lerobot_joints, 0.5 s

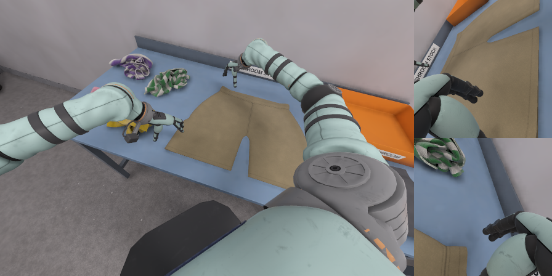R joints 54 69 -36 68 90 -66 26, 631 -468 897, -1 0 -100, 100 0 -1, 81, tips 13 -10 103, 18 89 104, 3 90 105. L joints 83 32 -68 97 104 -65 5, 442 -79 898, -1 0 -100, 0 100 0, 81, tips 13 10 103, 18 -89 104, 3 -90 105. Torso joints 209. Base. Head -29 49. Camera 146 -39 1317, 45 -31 -84, -47 -88 8
{"right_j1.pos": 54.2, "right_j2.pos": 69.0, "right_j3.pos": -35.6, "right_j4.pos": 68.4, "right_j5.pos": 89.7, "right_j6.pos": -65.8, "right_j7.pos": 26.0, "right_grip.pos": 100, "right_thumb_x.pos": 12.6, "right_thumb_y.pos": -10.4, "right_thumb_z.pos": 103.3, "right_index_x.pos": 17.8, "right_index_y.pos": 89.0, "right_index_z.pos": 104.3, "right_middle_x.pos": 3.4, "right_middle_y.pos": 89.6, "right_middle_z.pos": 105.3, "left_j1.pos": 82.6, "left_j2.pos": 32.4, "left_j3.pos": -68.4, "left_j4.pos": 96.6, "left_j5.pos": 104.4, "left_j6.pos": -64.9, "left_j7.pos": 4.6, "left_grip.pos": 100, "left_thumb_x.pos": 12.8, "left_thumb_y.pos": 10.4, "left_thumb_z.pos": 103.3, "left_index_x.pos": 17.8, "left_index_y.pos": -89.1, "left_index_z.pos": 104.2, "left_middle_x.pos": 3.4, "left_middle_y.pos": -89.6, "left_middle_z.pos": 105.2, "t1.pos": 209.3, "forward.pos": 0.0, "left.pos": 0.0, "turn_left.pos": 0.0, "pan.pos": -28.5, "tilt.pos": 48.7}

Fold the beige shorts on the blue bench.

{"right_j1.pos": 52.6, "right_j2.pos": 72.7, "right_j3.pos": -30.1, "right_j4.pos": 74.7, "right_j5.pos": 90.3, "right_j6.pos": -68.7, "right_j7.pos": 29.4, "right_grip.pos": 100, "right_thumb_x.pos": 12.6, "right_thumb_y.pos": -10.3, "right_thumb_z.pos": 103.3, "right_index_x.pos": 17.8, "right_index_y.pos": 89.0, "right_index_z.pos": 104.3, "right_middle_x.pos": 3.4, "right_middle_y.pos": 89.6, "right_middle_z.pos": 105.3, "left_j1.pos": 86.3, "left_j2.pos": 34.6, "left_j3.pos": -67.3, "left_j4.pos": 101.6, "left_j5.pos": 103.5, "left_j6.pos": -66.2, "left_j7.pos": 9.7, "left_grip.pos": 100, "left_thumb_x.pos": 12.7, "left_thumb_y.pos": 10.3, "left_thumb_z.pos": 103.3, "left_index_x.pos": 17.8, "left_index_y.pos": -89.0, "left_index_z.pos": 104.3, "left_middle_x.pos": 3.4, "left_middle_y.pos": -89.5, "left_middle_z.pos": 105.3, "t1.pos": 175.3, "forward.pos": 0.0, "left.pos": 0.0, "turn_left.pos": 0.0, "pan.pos": -28.5, "tilt.pos": 48.6}
